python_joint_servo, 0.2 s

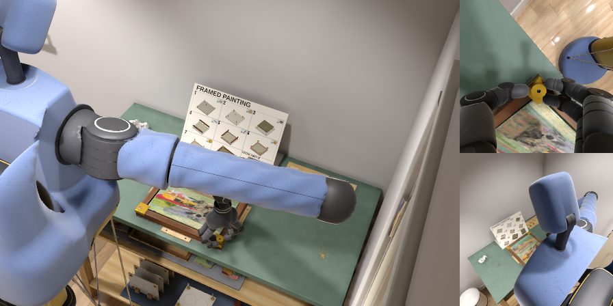R joints 71 74 -115 130 -58 -31 4, 379 -418 43, -1 0 -100, -70 72 0, 24, tips 0 -24 159, 15 23 160, -15 22 160. Torso joints 928. Base. Camera -646 -861 1571, 66 28 -70, 43 -90 5
arm.servo_j([1.231, 1.298, -2.002, 2.275, -1.008, -0.541, 0.069])
arm.gripper.move(0.024)
arm.move_thumb(0.000, -0.024, 0.159)
arm.move_index(0.015, 0.023, 0.160)
arm.move_middle(-0.015, 0.022, 0.160)
torso.move(0.928)
base.move(0.000, 0.000, 0.000)

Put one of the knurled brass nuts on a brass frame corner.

arm.servo_j([1.244, 1.293, -2.018, 2.274, -1.004, -0.541, -0.350])
arm.gripper.move(0.025)
arm.move_middle(-0.015, 0.023, 0.159)
torso.move(0.929)
